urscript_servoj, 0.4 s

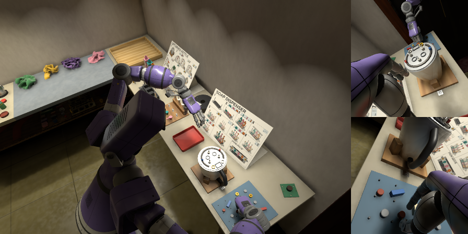R joints 97 73 -95 92 121 -48 -70, 454 -314 43, 0 0 -100, 34 94 0, 11, tips 15 28 124, 15 66 125, 6 43 74, -10 40 66. L joints -27 130 51 100 141 -52 -53, 486 149 264, 0 0 -100, -17 98 0, 96, tips 15 12 123, 21 -106 124, 4 -106 125, -13 -107 122. Torso joints 436. Base. Camera 111 -538 1151, 25 63 -74, 87 -48 -11
servoj([1.6857, 1.2764, -1.6541, 1.6083, 2.1107, -0.8418, -1.2277]) # right
rq_move(225) # right
set_thumb([0.015, 0.028, 0.124]) # right
set_index([0.015, 0.066, 0.125]) # right
set_middle([0.006, 0.043, 0.074]) # right
set_ring([-0.010, 0.040, 0.066]) # right
servoj([-0.4783, 2.2728, 0.8893, 1.7535, 2.4540, -0.9002, -0.9213]) # left
rq_move(0) # left
set_thumb([0.015, 0.012, 0.123]) # left
set_index([0.021, -0.106, 0.124]) # left
set_middle([0.004, -0.106, 0.125]) # left
set_ring([-0.013, -0.107, 0.122]) # left
set_torso([0.436])
set_base([0.000, 0.000, 0.0000])

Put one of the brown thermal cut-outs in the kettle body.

servoj([1.6406, 1.2268, -1.6553, 1.5711, 2.1110, -0.7982, -1.2441]) # right
rq_move(222) # right
set_ring([-0.010, 0.040, 0.065]) # right
set_base([0.000, 0.000, 0.0002])
